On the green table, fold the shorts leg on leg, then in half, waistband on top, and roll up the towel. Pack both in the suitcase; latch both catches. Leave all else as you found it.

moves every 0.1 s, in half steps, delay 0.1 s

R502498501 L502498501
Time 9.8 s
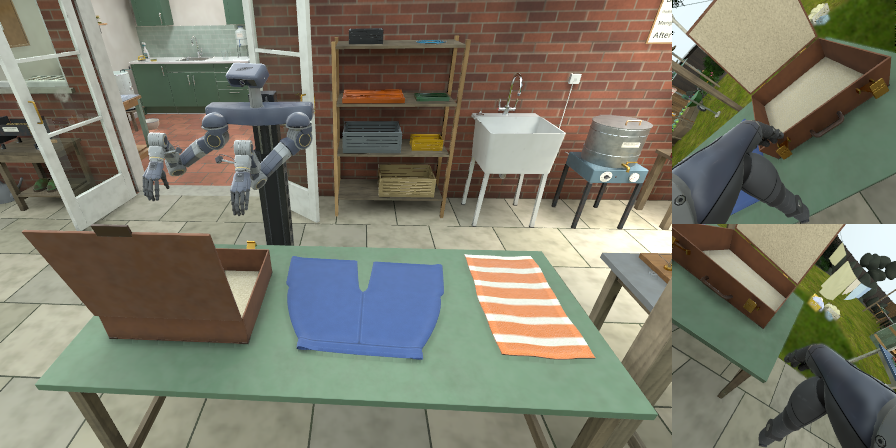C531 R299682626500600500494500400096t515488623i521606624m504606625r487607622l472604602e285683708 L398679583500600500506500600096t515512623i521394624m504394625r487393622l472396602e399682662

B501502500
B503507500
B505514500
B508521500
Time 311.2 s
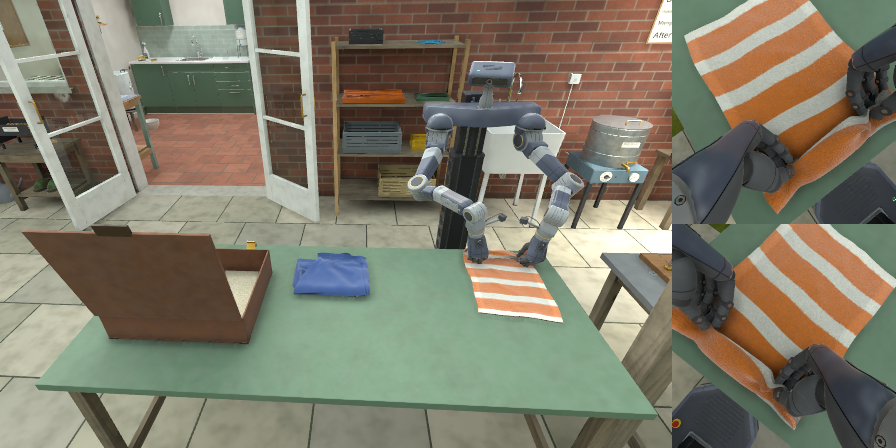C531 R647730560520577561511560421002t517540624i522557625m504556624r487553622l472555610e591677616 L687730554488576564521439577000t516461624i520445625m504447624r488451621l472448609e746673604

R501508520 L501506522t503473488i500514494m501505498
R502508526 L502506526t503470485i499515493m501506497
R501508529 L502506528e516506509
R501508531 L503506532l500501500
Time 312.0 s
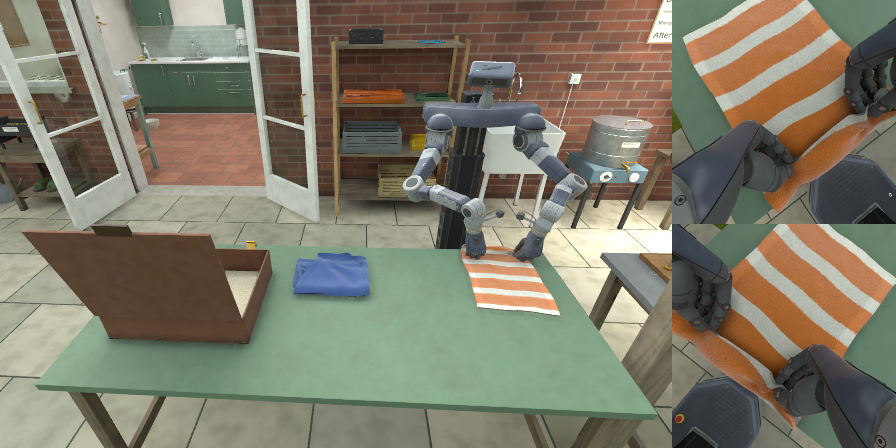C531 R647730568520577561510561421002t517540624i522557625m504556624r487553622l472555610e587681620 L687730563488576563521439577000t516460624i520445625m505447624r488451621l472449609e754677608

R500508510 Lm500507497
hold
hold
R501508514 L501506514
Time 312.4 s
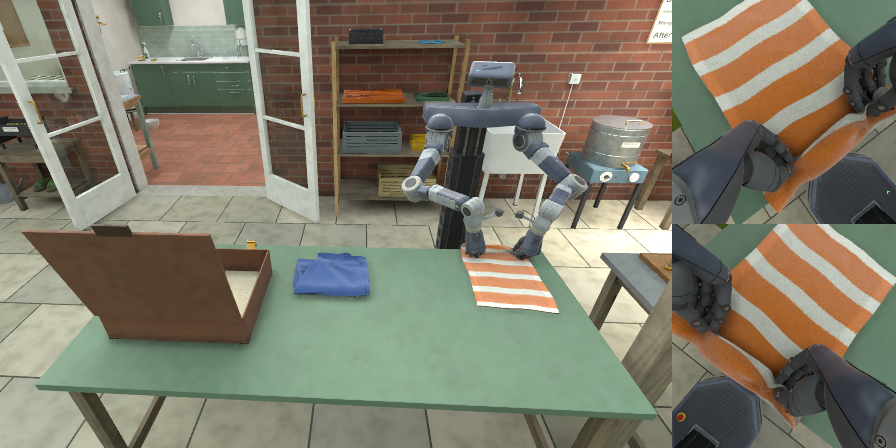C531 R647730570520576561510561421002t517540624i522557625m504556624r487553622l472555610e586681621 L687730565488576564521439577000t517460624i522445625m504447624r488451621l472449609e754677609

R501508520 L503504520
R501506520 L503504520
R502504516 L501504514
R500502510 L500500510
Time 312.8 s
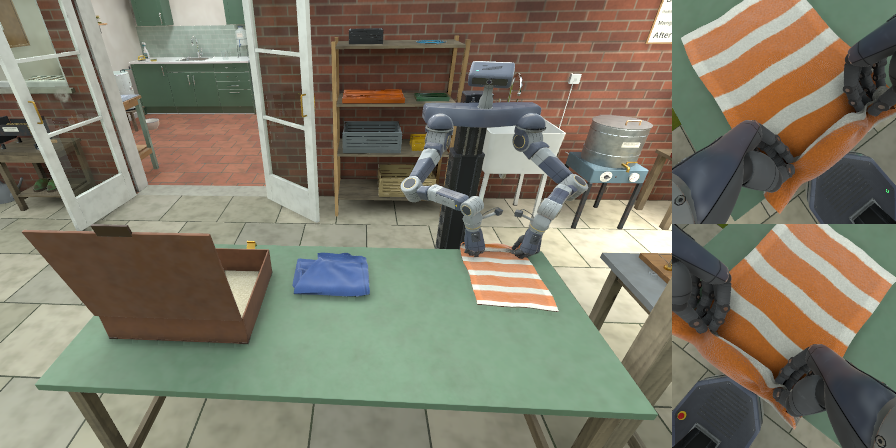C531 R647730572520576561510561421002t517540624i522557625m504556624r487553622l472555610e585682622 L688730568488576564521439577000t517460624i522445625m504447624r488451621l472449609e756678610

R501500506498500500500t501526488i498487495 L501496506
R501498506484500502500t500519493i499490497m500496499
R503498505471500501500t500517494i499492498m500497499
R503498503469500501500t500512496i500494498m500498499r500501500l500501500e478512528 Lt501477490i498512495m500505498
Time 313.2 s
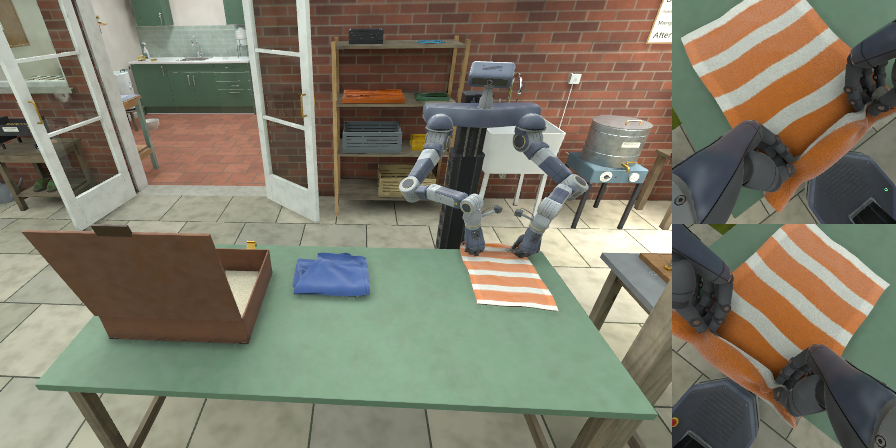C531 R648729573519581555510554417003t517540624i521558625m504557625r487553622l472555610e584683624 L688730568488576564521439576000t517460624i522445625m504447624r488451621l472449609e756678610

R502498501474500502500t499501499i499499499m500501500r500505500l500505500 L501500504t500486495i499508497m500502499
R502500501476500502500t498495500i500502500m500503500r500507500l500507500
R502500501476500502500t498494500r500507500
R500498502476500502500t498492500i500504500m500504500r500506500l500506500 Lt500486495i499508497
